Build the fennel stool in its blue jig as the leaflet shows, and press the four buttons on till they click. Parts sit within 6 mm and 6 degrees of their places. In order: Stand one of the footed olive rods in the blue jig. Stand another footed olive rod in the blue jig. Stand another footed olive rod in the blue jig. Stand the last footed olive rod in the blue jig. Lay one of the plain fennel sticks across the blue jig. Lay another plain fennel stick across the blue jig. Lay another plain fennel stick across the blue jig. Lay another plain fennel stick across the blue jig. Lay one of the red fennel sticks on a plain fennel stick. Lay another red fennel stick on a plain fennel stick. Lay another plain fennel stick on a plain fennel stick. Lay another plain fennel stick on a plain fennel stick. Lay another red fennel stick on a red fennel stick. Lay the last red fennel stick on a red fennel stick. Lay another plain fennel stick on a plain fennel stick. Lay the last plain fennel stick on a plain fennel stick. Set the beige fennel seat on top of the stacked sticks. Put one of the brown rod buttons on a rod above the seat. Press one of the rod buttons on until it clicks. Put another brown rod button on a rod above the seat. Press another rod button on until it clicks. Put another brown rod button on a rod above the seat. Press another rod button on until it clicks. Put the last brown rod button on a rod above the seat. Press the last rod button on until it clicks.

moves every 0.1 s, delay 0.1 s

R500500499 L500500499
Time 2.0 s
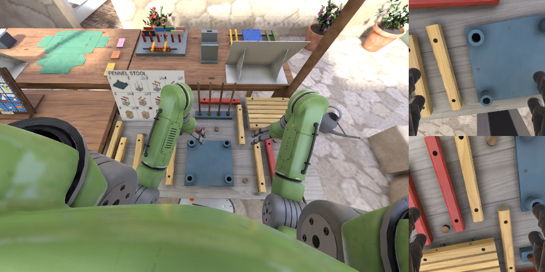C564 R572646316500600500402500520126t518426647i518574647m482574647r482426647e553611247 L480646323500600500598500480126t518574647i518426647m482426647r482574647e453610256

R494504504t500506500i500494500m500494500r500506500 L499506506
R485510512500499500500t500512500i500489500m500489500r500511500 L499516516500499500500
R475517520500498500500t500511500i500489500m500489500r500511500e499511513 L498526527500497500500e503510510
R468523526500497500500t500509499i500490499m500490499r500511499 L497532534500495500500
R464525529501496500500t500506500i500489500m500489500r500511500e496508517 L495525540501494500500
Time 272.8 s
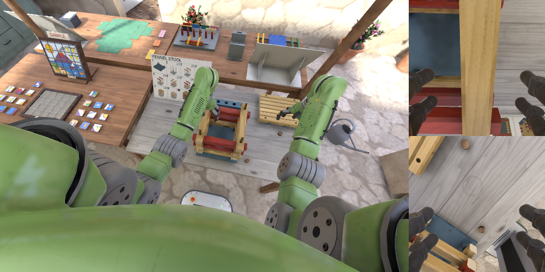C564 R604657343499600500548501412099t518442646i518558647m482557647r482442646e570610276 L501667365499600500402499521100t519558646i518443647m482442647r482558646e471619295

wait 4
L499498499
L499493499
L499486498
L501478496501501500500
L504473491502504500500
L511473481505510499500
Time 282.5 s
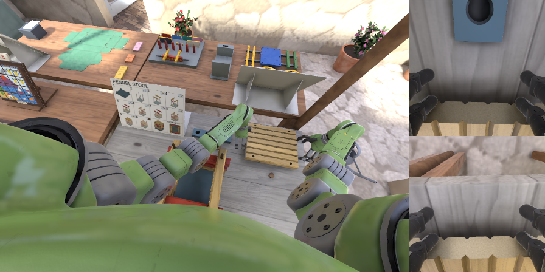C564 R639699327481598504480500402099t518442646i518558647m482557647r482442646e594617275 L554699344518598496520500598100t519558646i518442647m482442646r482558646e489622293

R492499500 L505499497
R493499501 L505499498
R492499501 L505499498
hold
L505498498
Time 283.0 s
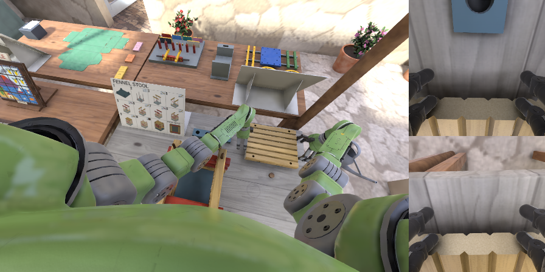C564 R637699328482598505480501402099t518442646i518558647m482558647r482442646e592619275 L556700344518598497520499598100t519558646i518442647m482442646r482558646e491621294

R492501500
hold
R492499500 L505496497r500501501
R492491500 L505487498
R491480501 L504476499m500500501
R487470507500501502500 L501466507500501499500
R482466512m500501500 L496462513
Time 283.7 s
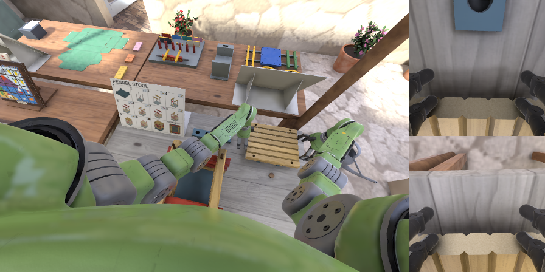C564 R637696327483598504480501402099t518442646i518558647m482558647r482442646e591619273 L556698344517598497520500598100t519558646i518442647m482442647r482558647e490621292

R478462514500502502500 L493458517500502498500
R476460512500503502500 L491456516500503498500
R476457508500503502500 L491454514500503498500m500499499r500501499
R475457504500503502500 L490454509499503498500m500499499
R474456502500503502500r500499500 L489453505
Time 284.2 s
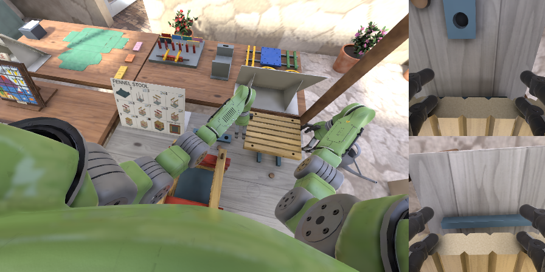C564 R631675333484599505476501403100t518442646i518558647m482558647r482442646e586616274 L550677352518598497524499597100t519558646i518442647m482442647r482558647e488616296

R473456500500502502500 L488453503500502499500
R472457499500502502500 L487455502499502499500
R470458499500502502500 L485456501499502499500
R470461499 L483459498
R470466499 L483463496r500502500
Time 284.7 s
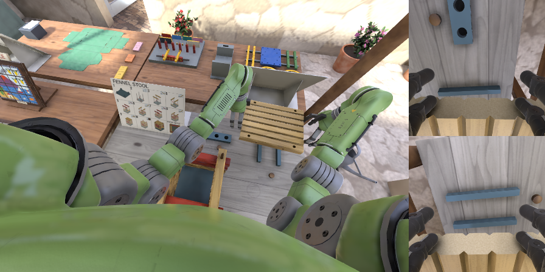C564 R622655332485599506472502404100t518442646i518558647m482557647r482442647e580610272 L543657356518598496528499596100t519558646i518442647m482441646r482557646e484610298

R474473500500500503500 L487470495499500499500
R480481500 L492478495m500501500
R486490501 L498487495
R490496502m500502499
R492498502r500500501
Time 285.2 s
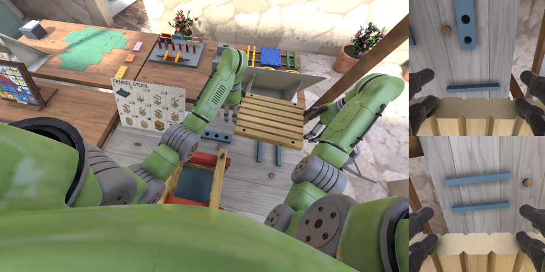C564 R613641331485599506471501404100t518442646i518558647m482557647r482441646e577603270 L534643355518598496529498596100t519558646i518442647m482442646r482558647e481605297

Rm500503500 L505497496499500498500m500501501r500502500
Rm500503500e496486497 Le501495500
hold
Lr500503499
Rm500503499
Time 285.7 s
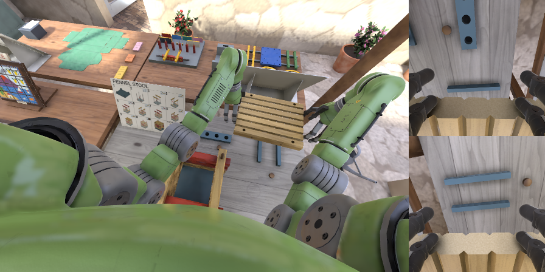C564 R613641331484599506471501404100t518442646i518558647m482557647r482442647e576603270 L534643355518598495529499596100t519558646i518442647m482442647r482558647e481604297

Rr500500499
Rm500504499
R492494502e500495502 L505492496e502496500
R492486501e500487502 L504484496e502488501
R491477501e500479502 L504475496e502480501
R491473501e500475502 L504470495e502476501
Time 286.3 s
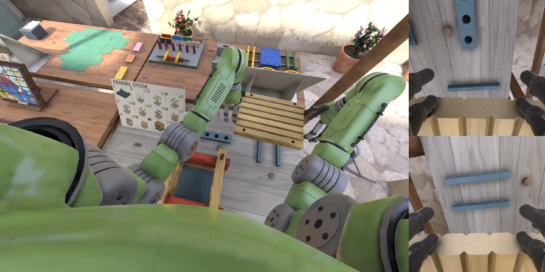C564 R613641331484599506471501404100t518442646i518558647m482558646r482442646e576603270 L534643355518598495529499596100t519558646i518442647m482442647r482558647e481603297

R492471501m500504500e500473502 L504468495e502474501
R492473501e500474502 L505471496e502475501
R492478502e500478502 L505476496m500500499e502478501
R492486502e499486502 L504484496e501484500
Re499494502 Le501492500
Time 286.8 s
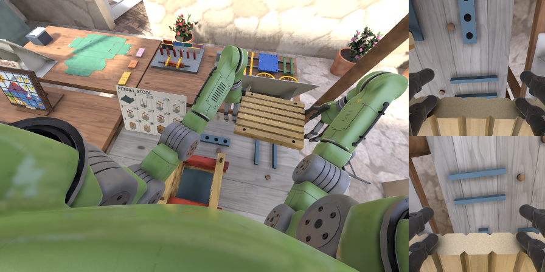C564 R613640331484599506471501404100t518442646i518558647m482558647r482442646e577602270 L534642355518598495529499596100t519558646i518442647m482442647r482558646e481603297

L504496496
Rr500500501
hold
Lm500501501
B499499501
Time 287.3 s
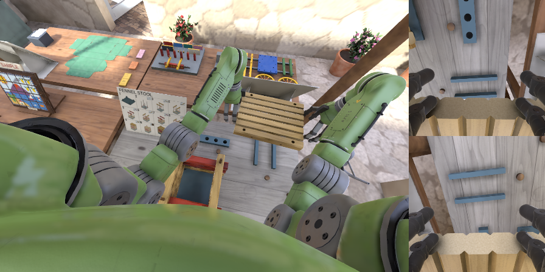C564 R613641331484599506471501404100t518442646i518558647m482558647r482442647e577602270 L534642355518598495529499596100t519558646i518442647m482442646r482558646e481603297

B493497504
Rm500504499r500499500 Lr500503500 B484493509
R492498499 B473488515
B464483521
Rr500499499 B456479526
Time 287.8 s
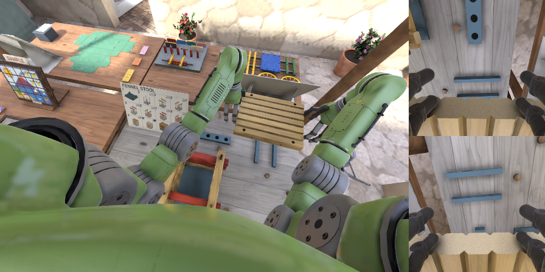C564 R613641330484599505471501404100t518442646i518558647m482558647r482442647e577602268 L534643354518598495529500596100t519558646i518442647m482442647r482558647e481603296

B450475530
B445472533
Rm500504499 B441471535
B438470537
B438469537
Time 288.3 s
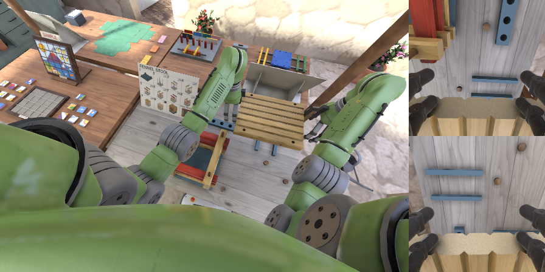C564 R613641331484599506471501404100t518442646i518558647m482558647r482442646e576602272 L534642355518598495529499596100t519558646i518442647m482442647r482558647e481603300

Lm500499500r500503499 B439469536
B442471535
Rm500504499 B445473533
L505498498 B450476530
B458480525
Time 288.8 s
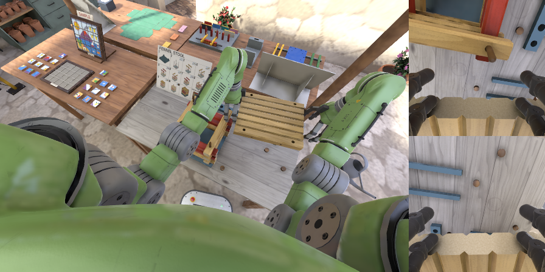C564 R613641332484599506471501404100t518442646i518558647m482558647r482442646e577603271 L534642356518598496529499596100t519558646i518442647m482442647r482558647e481603298

B466484520
B474488515
B484493509
Rr500499501 Lm500501500
Lm500501500
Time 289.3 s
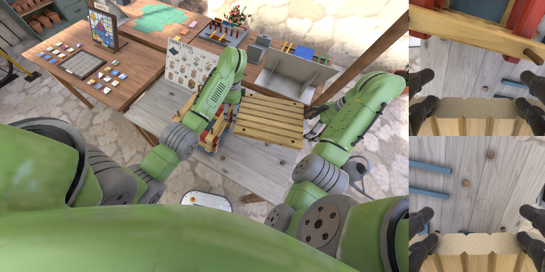C563 R613640332484599506471501404100t518442646i518558647m482558646r482442646e576603272 L534642356518598496529499596100t519558646i518442647m482442647r482558647e480603299

hold
Rr500499500
hold
Lm500500499
Lm500500499
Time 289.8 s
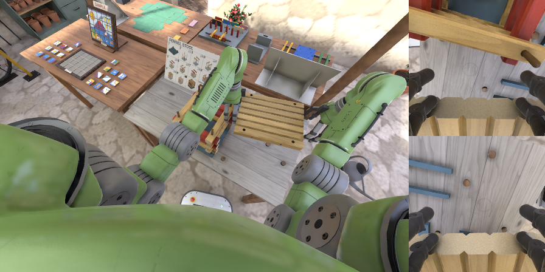C564 R613641331484599506471501404100t518442646i518558647m482558646r482442647e577602269 L534643355518598495529500596100t519558646i518442647m482442647r482558646e481603296

Lm500500501
Lm500500501
Rm500504500r500499499
hold
Lr500504500
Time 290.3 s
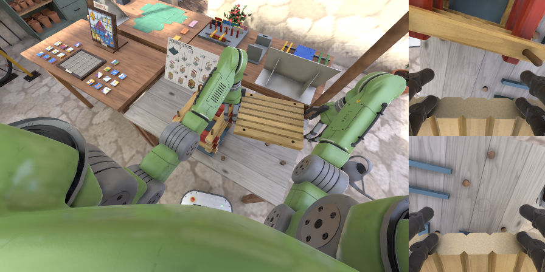C564 R613641331484599506471501404100t518442646i518558647m482558647r482442647e577603270 L534643355518598495529499596100t519558646i518442647m482442647r482558646e481603297

hold
R489498502 L502496496
R481497506 L494495501
R471495511e490497503 L484493507e498500503
R462494515501500502500m500504499 L476492512499500498500
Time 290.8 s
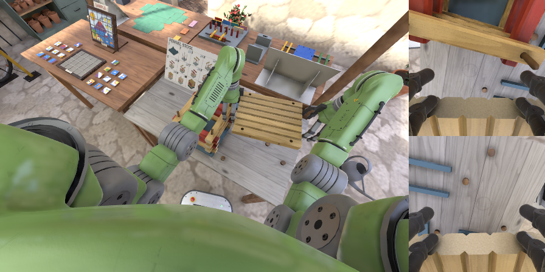C564 R610640333484599506470501404100t518442646i518558647m482558647r482442646e575602270 L531642357518598496529499596100t519558646i518442647m482442647r482558647e479603297

R456493516501501502500 L470491516499501498500r500503499
R452494515501502502500 L468492518499503499500
R451494514501503502500r500498500 L468492519500503499500
R451496512501504502500 L468494518499504499500
R450497510501504503500 L468495517499504499500e488487513
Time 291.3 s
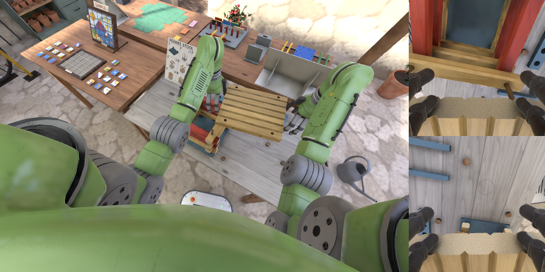C564 R591638340485599507466501406100t518442646i518558647m482559647r482443646e569604271 L514640367518598495534499594100t519558646i518442647m482443647r482559647e474600301

R450498509501504503500r500498500 L468496517500504499500m500499499e488487512
R449498508501505502500r500497500 L468496517500505499500m500498499
R449499508501505502500 L468497516499505499500
R449499508500505503500m500503500r500497500 L468497516499505499500r500501500
R449498508501504503500m500502500 L468498516500504499500
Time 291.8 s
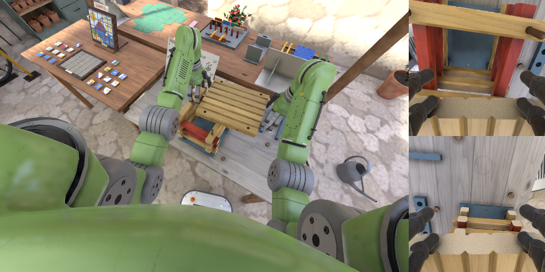C564 R571639344485599508458502409100t518442646i518558647m482559646r482443647e560608270 L496640377516598493542499591100t519558646i518442647m482443646r482559646e467595308

R449498508501504502500r500496500 L468499515500504499500m500497500
R449499507501504502500 L468499513500504498500
R450499505501504502500 L469499511499504499500r500501499
R453499503501504503500r500496499 L471500507499504499500
R459500502501503503500m500502499 L476501504500503499500r500501500
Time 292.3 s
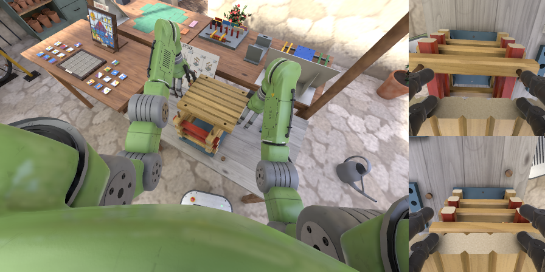C564 R547640347486599510450501413100t518442646i518558647m482559647r482443647e553613271 L475640387515598492550500587100t519558646i518442647m482442647r482558646e460590315

R468501502 L483503500
R477500501 L491503498499501498500
R487498500r500496499 Lm500497500
R492497500m500501500
Lr500501500
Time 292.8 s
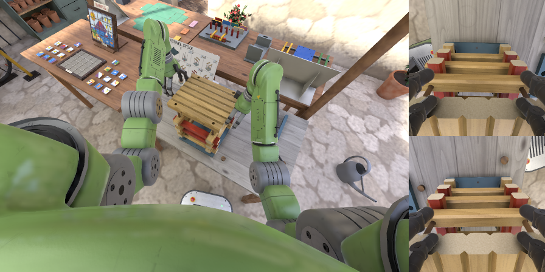C564 R537641348485598510449501414100t518442646i518558647m482558646r482442647e549616272 L466641390515598491551499586100t519558646i518442647m482442647r482558647e455589318

Lr500501500
R495498501 L508501494
R496502500501501501500m500502500 L509506494
R496505500 L509510495
R496507500e499505502 L509511495m500497499
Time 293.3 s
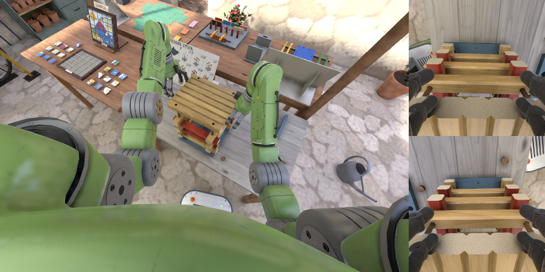C564 R537643348485598510448501414100t518442646i518558647m482558646r482442647e549617272 L466643390515599492551499586100t519558646i518442647m482442647r482558647e455590318

R496506501e499502501 L509510495
R495504500 L508506495
R495502500 L508504494
R495501500m500501500r500497499 L507504494
R495501501 L507505494
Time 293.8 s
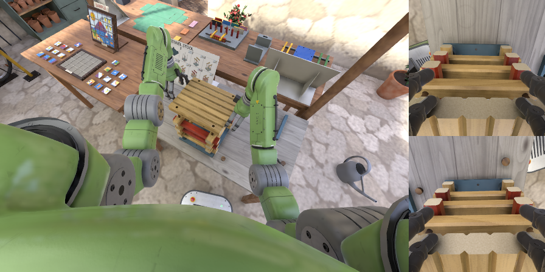C564 R537647347485598510448501414100t518442646i518558647m482558646r482442647e549619271 L466647390515599492552499586100t519558646i518442647m482442647r482558647e455592317

R495502501 L507505495r500500499
R495501501 L508504495
R495499501 L508502495
hold
Lr500500501
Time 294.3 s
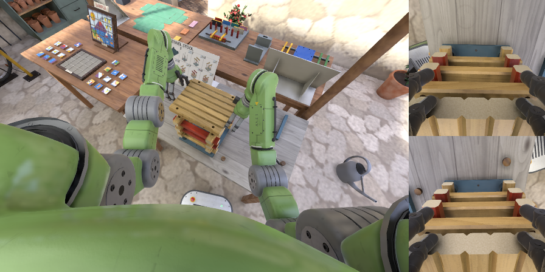C564 R537649348485598510448501414100t518442646i518558647m482559646r482442646e549620271 L466649390515599492552499586100t519558646i518442647m482441646r482558646e455594317

Re499492502
Rm500500501 Lm500498500
Lr500501500
R495496500501500501500 Lr500501500
hold
Rr500497500
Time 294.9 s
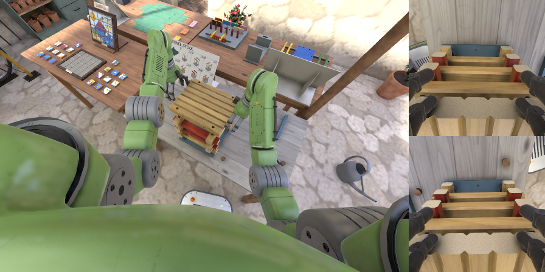C564 R537649347485598510448501414100t518442646i518558647m482558647r482442646e549619270 L466649390515599492552499586100t519558646i518442647m482442647r482558647e455594317

R495498501 L507502494
R495504501m500500499 L507507494m500499499
R495510501 L507513494
R495512501 L507516495
R495512501 L507516495m500498500
R495512501m500501500r500498500 L507515495
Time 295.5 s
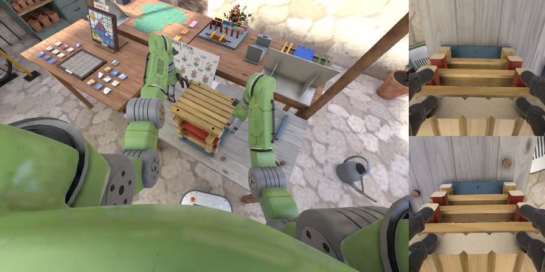C564 R537654348485598510448501414100t518442646i518558647m482558646r482441647e549622270 L466654390515598492551499586100t519558646i518442647m482442646r482558647e455596317

R495510501r500499500 L507512494
R495504501 L508507494
L508502494
hold
hold
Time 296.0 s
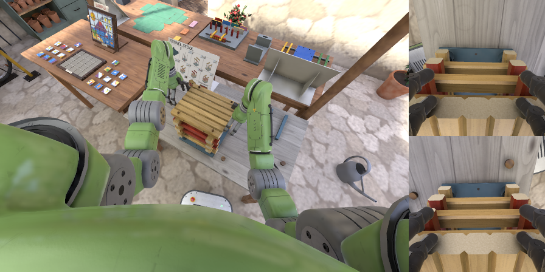C564 R537659348485598510448501414100t518442646i518558647m482558646r482441647e549625269 L466659390515598492552499586100t519558646i518442647m482442646r482558647e455599317

R499498498t500504500i500496500m500496500r500503500 L503500497t500496500i500504500m500504500r500496500
R504497495t500509500i500491500m500490500r500509500 L499499500t500490500i500510500m500510500r500491500
R507496494t500511500i500488500m500488500r500512500 L495498502t500488500i500512500m500513500r500488500
R508493494t500509500i500488500m500487500r500512500 L493493503i500512500m500513500r500488500
R506481496i500488500m500488500r500512500 L495481501t500495500i500512500m500513500r500488500
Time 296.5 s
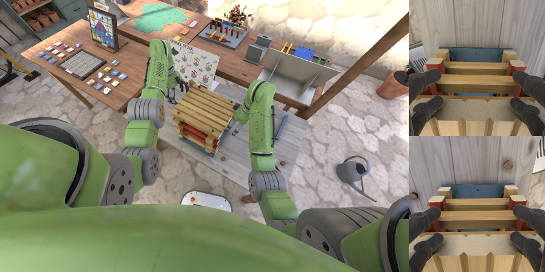C564 R539658346484598511448501414080t518452646i518548647m482548646r482451647e550625268 L465659391517598491552499586079t519548646i518452647m482452646r482549647e454598319

R504473498t500504500i500488500m500488500r500512500 L498469500501500501500t500497500i500512500m500512500r500488500
R507481499t500505500i500488500m500488500r500512500 L500467498503500505500t500495500i500512500m500512500r500488500
R514498498499500499500t500507500i500488500m500488500r500512500 L502472497506501510500t500493500i500512500m500512500r500488500
R525516498t500510500i500488500m500488500r500512500 L503477497506501512500t500490500i500512500m500512500r500488500
R535528499498500498500t500512500i500488500m500489500r500512500 L503482498505500511500t500488500i500512500m500511500r500488500
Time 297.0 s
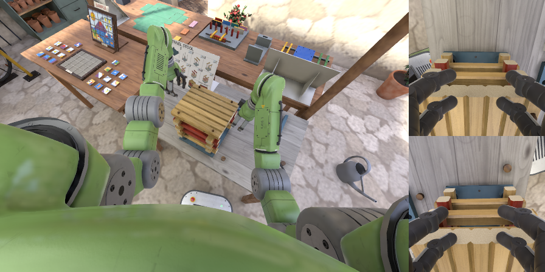C564 R544652346485598510448501414054t518461646i518531647m482530647r482468647e551621268 L464645391508600497552499585054t519539646i518470647m482470646r482531647e456593317

R539534499498500497500t500512500i500495500m500495500r500506500 L502489499503500507500t500488500i500505500m500505500r500495500
R540535500498500497500t500512500i500495500m500495500r500506500 Lt500488500i500504500m500504500r500495500
R539534500499500496500t500503499i500494498m500494498r500506498 Lt500497500i500506499m500506499r500494499
R540534500499500496500t500512496i500478492m500478492r500522492 Lt500488496i500522492m500522492r500477492
R540534500498500496500t500503500i500499500m500500501r500501500 Lt500496500i500501500m500501500r500499500
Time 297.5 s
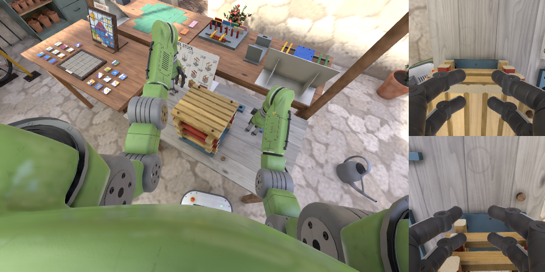C564 R564670346490599506449500414027t518476646i518519646m482519645r482481646e556626268 L464642392499600500552500585027t519524646i518481646m482481646r482519646e458592315

R540533500498500496500t500507499i500493498m500493498r500507498 Lt500492498i500507498m500507498r500492498
R541533501499500495500t500498503i500511504m500510504r500490504 Lt500502502i500489504m500489504r500511504
R541534501499501496500m500507502
R540534501499501496500t500497501 Lr500508502
R539535500499500496500t500499500i500503501
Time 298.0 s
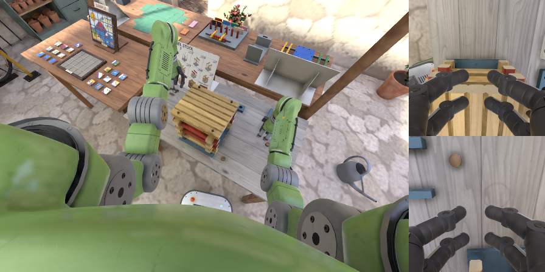C564 R585688347495600502448499414022t518480647i518519646m482518646r482481646e562628272 L464642392499600500552500585022t519520646i518481646m482481646r482519647e458592315

R538535500499500496500 Li500499500m500499500
R536533501
R528528501500500498500
R518521500
R508511499
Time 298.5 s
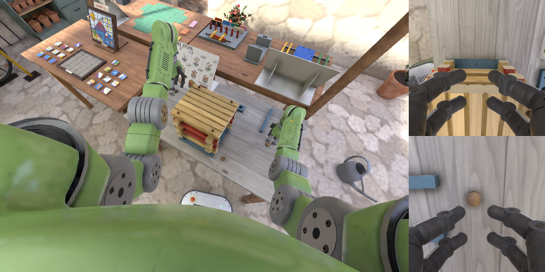C564 R603705347499600499448499414025t518479647i518520647m482520647r482480647e570627278 L464642391499600500552500585024t519520647i518480647m482480646r482521647e458592315

hold
hold
hold
hold
hold
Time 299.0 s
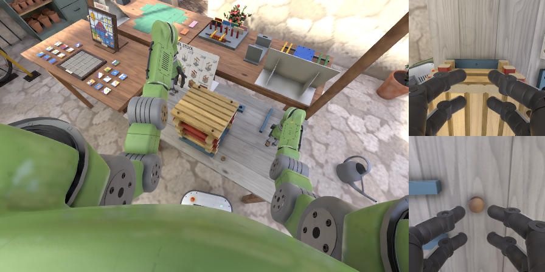C564 R604707347500600500448500414025t518479647i518520647m482520647r482480647e571627279 L464642391499600500552500585024t519520647i518480647m482480646r482521647e458592315

R501500499 L501500498
hold
hold
hold
R500509499
R500521499
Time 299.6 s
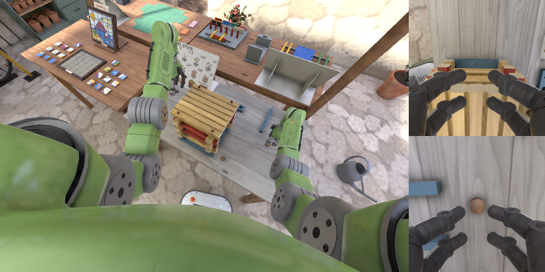C564 R604707347500600500448500414025t518479647i518520647m482520647r482480647e571627279 L464642391499600500552500585024t519520647i518480647m482480646r482521647e458592315

R500529499
R500531499
R500526498
R500518498
R499508499
